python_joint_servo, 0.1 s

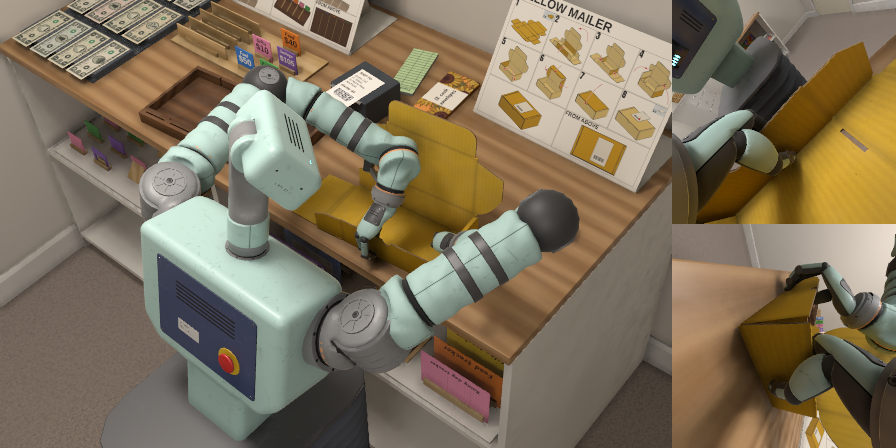R joints 124 55 -139 122 132 26 -87, 495 -91 825, 57 9 -82, -7 100 6, 19, tips 13 28 103, 17 60 106, 3 58 104. L joints 104 38 -98 94 -77 90 42, 404 49 815, 5 0 -100, 99 9 5, 0, tips 13 -35 102, 14 -45 104, 3 -46 102. Torso joints 166. Base. Camera -508 -832 2230, 47 50 -72, 67 -74 -8
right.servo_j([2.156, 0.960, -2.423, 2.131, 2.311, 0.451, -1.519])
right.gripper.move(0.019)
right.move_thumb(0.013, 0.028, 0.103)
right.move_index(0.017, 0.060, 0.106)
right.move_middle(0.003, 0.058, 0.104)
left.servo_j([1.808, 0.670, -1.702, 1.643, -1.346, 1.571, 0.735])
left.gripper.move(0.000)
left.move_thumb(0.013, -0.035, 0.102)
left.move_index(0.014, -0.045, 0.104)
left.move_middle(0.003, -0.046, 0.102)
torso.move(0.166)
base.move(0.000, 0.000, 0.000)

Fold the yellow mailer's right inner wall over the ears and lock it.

right.servo_j([2.272, 0.819, -2.526, 2.126, 2.444, 0.472, -1.554])
right.gripper.move(0.004)
right.move_thumb(0.016, 0.048, 0.095)
right.move_index(0.017, 0.040, 0.100)
right.move_middle(0.004, 0.053, 0.103)
left.servo_j([1.798, 0.662, -1.708, 1.633, -1.350, 1.565, 0.731])
left.move_thumb(0.016, -0.056, 0.092)
left.move_index(0.017, -0.029, 0.096)
left.move_middle(0.004, -0.042, 0.101)
